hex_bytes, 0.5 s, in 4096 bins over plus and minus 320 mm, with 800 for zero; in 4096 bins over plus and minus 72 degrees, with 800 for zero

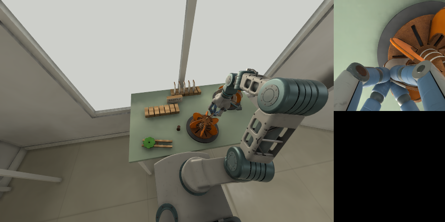R 328 614 449, -6 100 -3, -99 -6 9, 6, tips 0 -10 157, 14 0 158, 0 15 157, -10 0 158. Base. Camera 726, 0 80 60, 100 0 0

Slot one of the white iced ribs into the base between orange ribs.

8027FE81D800800800FFF800800800800800800800800800800800800800800800
